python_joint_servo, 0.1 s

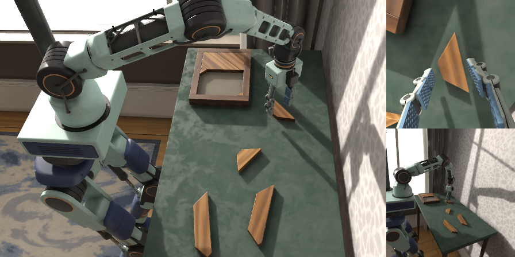R joints -5 65 33 76 -40 51 -80, 570 246 46, -1 0 -100, 78 62 -1, 60. Torso joints 389. Base. Camera 476 -649 1000, -14 62 -77, 99 12 -8
arm.servo_j([-0.082, 1.139, 0.583, 1.330, -0.703, 0.887, -1.396])
arm.gripper.move(0.060)
torso.move(0.389)
base.move(0.000, 0.000, 0.000)

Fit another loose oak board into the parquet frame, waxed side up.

arm.servo_j([-0.087, 1.156, 0.575, 1.325, -0.709, 0.874, -1.394])
